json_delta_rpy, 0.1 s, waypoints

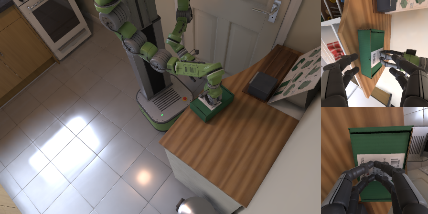R 579 12 879, 1 0 -100, -100 -2 -1, 0, tips 19 -8 146, 18 5 146, -18 7 146, -18 -6 146. L 430 45 923, 85 2 -52, 52 0 85, 77, tips 19 47 146, 18 -46 147, -18 -46 147, -18 46 147. Base. Camera 1038 -482 1962, -48 19 -85, 58 80 -14

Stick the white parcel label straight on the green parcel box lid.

{"right": {"position": {"x": -0.7, "y": -0.6, "z": -10.1}, "rotation": {"roll": -0.2, "pitch": 0.5, "yaw": -0.1}, "thumb": {"thumb_x": 0.0, "thumb_y": 8.0, "thumb_z": -3.0}, "index": {"index_x": 0.0, "index_y": -13.0, "index_z": -6.0}, "middle": {"middle_x": 0.0, "middle_y": -14.0, "middle_z": -6.0}, "ring": {"ring_x": 0.0, "ring_y": 13.0, "ring_z": -6.0}}, "left": {"position": {"x": -10.4, "y": 17.1, "z": 6.6}, "rotation": {"roll": -0.7, "pitch": 1.7, "yaw": 0.0}, "grip": 0.64, "thumb": {"thumb_x": 0.0, "thumb_y": 1.4, "thumb_z": -0.1}, "index": {"index_x": 0.0, "index_y": -2.0, "index_z": -0.1}, "middle": {"middle_x": 0.0, "middle_y": -2.1, "middle_z": -0.2}, "ring": {"ring_x": 0.0, "ring_y": 2.1, "ring_z": -0.1}}, "base": {"forward": 0.1, "left": 0.3, "turn_left": 0.0}}
